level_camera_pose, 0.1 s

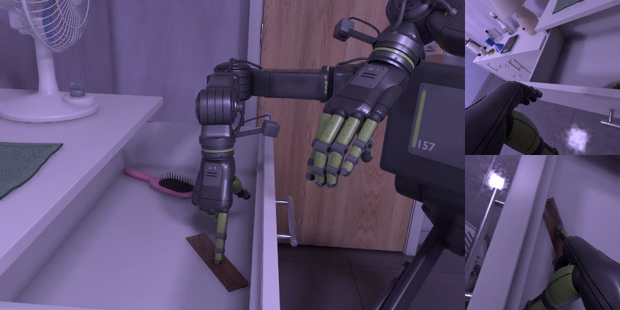R 19 407 731, 30 85 43, -30 51 -81, 92, tips 19 -13 123, 26 148 92, 5 41 64, -10 38 59, -27 36 55. L 160 214 552, 0 100 0, 76 0 65, 96, tips 15 12 123, 21 -106 124, 4 -106 125, -13 -107 122, -28 -104 102. Camera 443, 1 35 94, 100 -4 0
R505602433530585543470551419092t500500500i500500500m500500500r500500500l500500500 L540553388500600500576500565096t500500500i500500500m500500500r500500500l500500500

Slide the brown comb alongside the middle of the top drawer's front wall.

R507603439527583548479554418091t500500501i500498503r500499500 L540554388500600500576500565096
